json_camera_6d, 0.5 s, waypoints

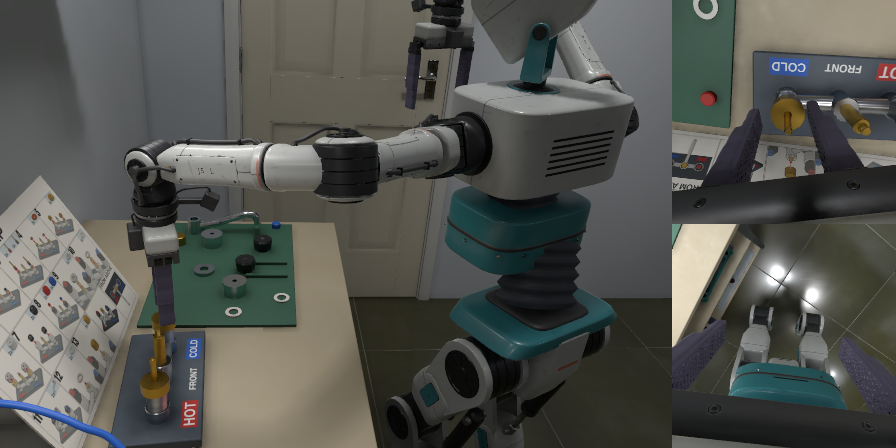R 224 -279 1312, -6 89 45, 86 -18 48, 128. L -289 140 979, -6 89 45, 37 43 -82, 52. Base. Camera 685, 6 -89 -45
{"right": {"position": [0.224, -0.279, 1.312], "rotation": [-0.508, -0.412, 0.757, 0.859, -0.182, 0.478], "gripper": 0.128}, "left": {"position": [-0.289, 0.140, 0.979], "rotation": [0.927, -0.118, 0.356, 0.370, 0.435, -0.821], "gripper": 0.052}, "base": [0.000, 0.000, 0.000]}

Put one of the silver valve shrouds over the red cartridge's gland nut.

{"right": {"position": [0.224, -0.280, 1.312], "rotation": [-0.508, -0.412, 0.757, 0.859, -0.181, 0.478], "gripper": 0.128}, "left": {"position": [-0.254, 0.094, 1.046], "rotation": [0.229, -0.421, 0.877, 0.972, 0.150, -0.182], "gripper": 0.059}, "base": [0.000, 0.000, 0.000]}
